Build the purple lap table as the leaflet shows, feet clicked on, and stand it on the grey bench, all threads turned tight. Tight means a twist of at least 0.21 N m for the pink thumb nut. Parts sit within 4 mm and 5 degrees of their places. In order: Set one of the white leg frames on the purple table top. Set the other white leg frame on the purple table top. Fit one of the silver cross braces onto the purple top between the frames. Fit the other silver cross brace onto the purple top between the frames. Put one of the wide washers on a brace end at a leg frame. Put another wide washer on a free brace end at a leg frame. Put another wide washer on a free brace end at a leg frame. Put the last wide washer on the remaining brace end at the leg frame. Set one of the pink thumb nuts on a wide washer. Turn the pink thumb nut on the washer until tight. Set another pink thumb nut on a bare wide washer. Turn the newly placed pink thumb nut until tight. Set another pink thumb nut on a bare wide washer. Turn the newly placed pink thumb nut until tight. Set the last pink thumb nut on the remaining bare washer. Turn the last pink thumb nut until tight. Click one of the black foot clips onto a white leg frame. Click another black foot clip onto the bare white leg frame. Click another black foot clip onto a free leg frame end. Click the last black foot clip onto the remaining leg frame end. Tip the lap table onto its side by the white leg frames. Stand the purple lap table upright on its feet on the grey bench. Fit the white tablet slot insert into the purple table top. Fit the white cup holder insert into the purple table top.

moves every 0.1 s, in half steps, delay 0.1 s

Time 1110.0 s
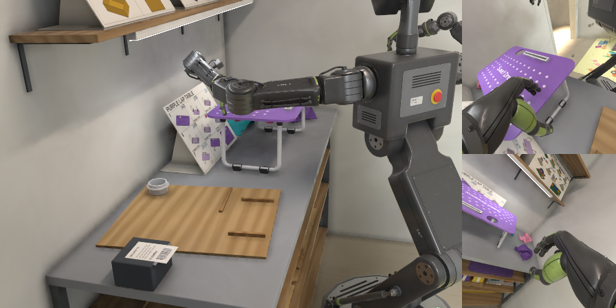C522 R668592749462589526426454549030t515524624i524569625m506569625r490540566l479539559e753606690 L496623667523596482432502427078t515499624i524407625m506407625r490460566l479461560e506594599

L435520460493466507500
L437522462493466509500
L437526462495466512500
L439528464499466514500
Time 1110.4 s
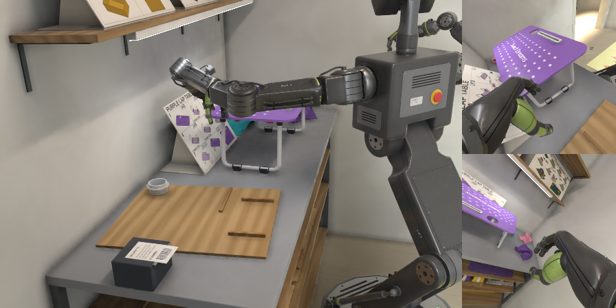C522 R668592749462589526426454549030t515524624i524569625m506569625r490540566l479539559e753605690 L481628659522596482454495411078t515499624i524407625m506407625r490460566l479461560e507594593

L441528466501466514500
L443530467501466514500
L445532467501466514500
L445532469503468514500
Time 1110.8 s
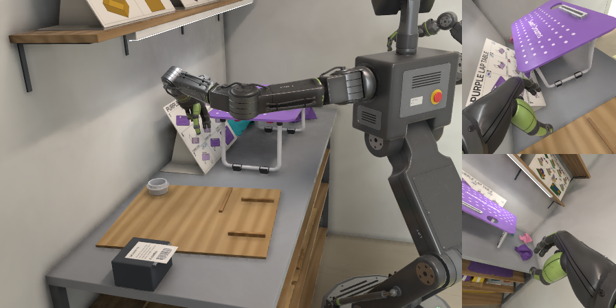C522 R668592749462589526426454549030t515524624i524569625m506569625r490540566l479539559e753605690 L468635651517598488480491402078t515499624i524407625m506407625r490460566l479461560e508594586

L444534471505468514500
L444534471505466514500
L444534471507466513500
L444536471507466513500
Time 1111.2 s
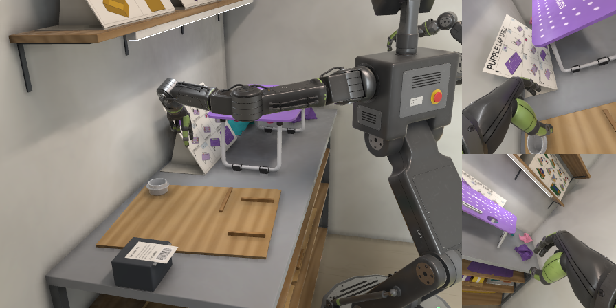C522 R668592749462589526426454549030t515524624i524569625m506569625r490540566l479539559e753605690 L455644645509599494506493400078t515499624i524407625m506407625r490460566l479461560e510594580

L444538471505466511500
L442540471505466509500
L440542470503464508500
L442544473501466506500
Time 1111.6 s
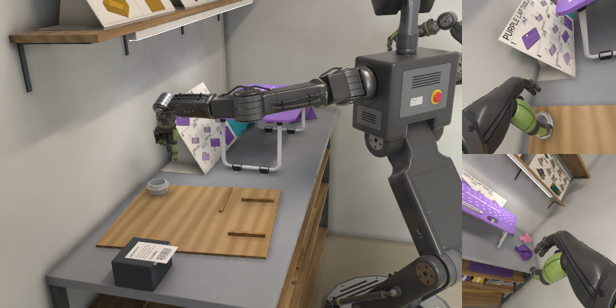C522 R668592749462589526426454549030t515524624i524569625m506569625r490540566l479539559e753605690 L441653639503600500533499406078t515499624i524407625m506407625r490460566l479461560e510595580

L448546475502468502500
L458544480500474502500
L473536487500484502500
L487526493500492502500
